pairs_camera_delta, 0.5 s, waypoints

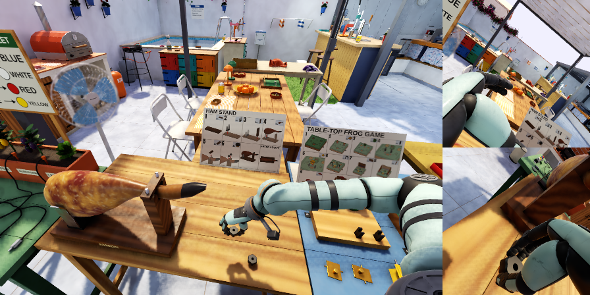R 38 266 588, -2 80 60, -99 -10 10, 23, tips 13 20 105, 18 55 105, 4 57 106. L -487 -19 381, 95 -11 29, 29 62 -73, 81, tips 12 18 99, 18 -97 100, 4 -98 101. Base. Head -21 34. Camera 677, 2 -80 -59

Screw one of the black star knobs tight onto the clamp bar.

R: position x=-9 y=-113 z=-78 rotation rx=-0.3 ry=-9.0 rz=-6.9 grip=-15 thumb thumb_x=+2 thumb_y=+14 thumb_z=-3 index index_x=-1 index_y=-8 index_z=-2 middle middle_x=+0 middle_y=-5 middle_z=-2 | L: position x=+0 y=+0 z=+0 thumb thumb_x=+0 thumb_y=+0 thumb_z=+0 index index_x=+0 index_y=-1 index_z=+0 middle middle_x=+0 middle_y=+0 middle_z=+0 | head pan=-0.1 tilt=+0.1
